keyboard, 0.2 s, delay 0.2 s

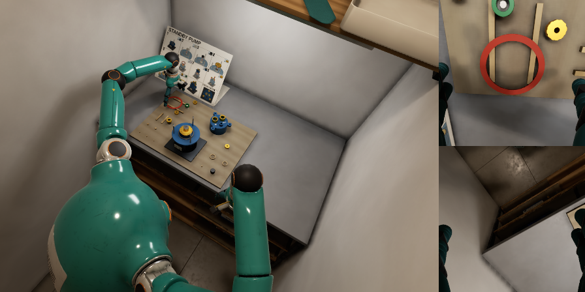R 123 786 296, 0 100 0, -49 0 87, 126, tips 0 -75 146, 12 74 147, -12 74 147. L -134 1068 1059, 1 100 1, -51 1 -86, 126, tips 0 75 146, 12 -74 147, -12 -74 147. Base. Camera 1145, 9 82 57, 99 -11 0

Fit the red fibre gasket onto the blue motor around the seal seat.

L> a4 f1 w3 q9 x19 thumb 0 -5 0 index 0 6 0 middle 0 5 0
